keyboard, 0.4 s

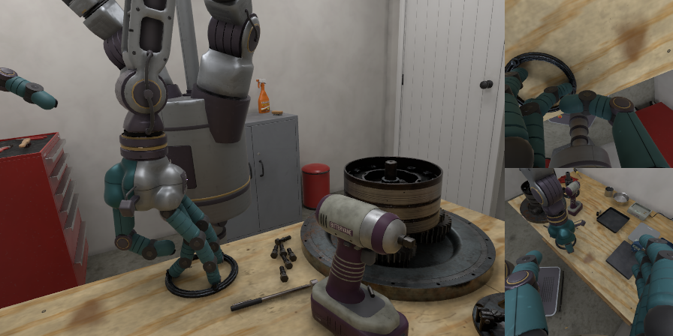R -472 23 568, 73 60 -33, -40 -3 -92, 202, tips 0 -119 232, 37 116 235, 0 116 235, -37 116 235. L -241 371 592, -12 99 -1, -99 -12 -2, 0, tips 0 -35 181, 37 -133 226, 0 -49 235, -37 -134 226. Camera 1265, -2 29 96, 100 8 0

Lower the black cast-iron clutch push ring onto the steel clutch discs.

L> r7
